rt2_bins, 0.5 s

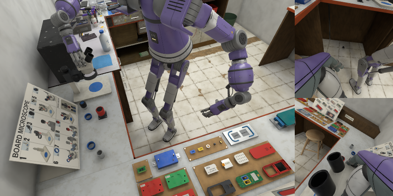R 363 -275 1017, -13 -2 -99, 48 87 -8, 96, tips 15 -9 124, 21 104 125, 4 101 125, -12 101 122. L -31 380 702, -40 -50 -77, -92 25 32, 96, tips 15 12 123, 21 -106 124, 4 -106 125, -13 -107 122. Base. Camera 659 579 1584, -43 -48 -77, -68 73 -8

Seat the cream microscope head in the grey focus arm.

0 128 128 116 128 128 128 38 128 128 128 128 128 128 128 128 128 128 128 128 128 128 128 128 128 128 0 128 128 128 128 128 128 128 128 128 128 128 128 128 128 128
